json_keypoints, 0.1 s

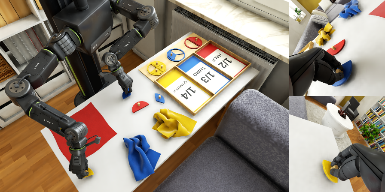R 454 -621 31, 0 -1 -100, 41 -91 1, 4, tips 13 30 104, 20 46 106, 5 48 105, -8 34 48, -18 34 44. L 382 -176 30, 0 0 -100, -98 22 0, 3, tips 13 -30 104, 21 -45 106, 5 -47 105, -8 -35 48, -18 -34 43. Base. Camera 834 -699 926, -31 49 -81, 87 48 -5
{"right": {"points": [454.0, -620.3, 150.7, 449.3, -609.8, 30.6, 459.4, -632.1, 30.7], "thumb": [12.6, 30.1, 104.2], "index": [19.6, 46.2, 105.5], "middle": [4.8, 48.2, 105.1], "ring": [-8.3, 34.5, 48.4], "little": [-18.1, 34.5, 43.5]}, "left": {"points": [381.9, -176.7, 150.0, 370.5, -173.8, 30.0, 393.4, -178.9, 29.9], "thumb": [13.0, -30.2, 104.0], "index": [20.5, -45.4, 105.6], "middle": [5.0, -47.1, 105.2], "ring": [-8.0, -34.5, 48.1], "little": [-17.8, -33.9, 43.1]}, "base": [0.0, 0.0, 0.000]}

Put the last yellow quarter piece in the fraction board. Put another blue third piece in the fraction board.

{"right": {"points": [451.9, -616.6, 181.8, 448.0, -608.1, 61.8, 456.3, -626.3, 61.9], "thumb": [13.4, 37.3, 101.8], "index": [19.0, 42.2, 104.0], "middle": [5.0, 43.9, 103.5], "ring": [-8.3, 34.9, 48.1], "little": [-17.6, 34.0, 43.7]}, "left": {"points": [381.9, -175.8, 178.6, 372.1, -173.2, 58.6, 391.6, -177.6, 58.6], "thumb": [13.9, -40.9, 100.8], "index": [18.8, -40.5, 104.0], "middle": [4.8, -41.1, 102.3], "ring": [-8.0, -34.7, 47.9], "little": [-17.4, -34.0, 42.8]}, "base": [0.0, 0.1, 0.000]}
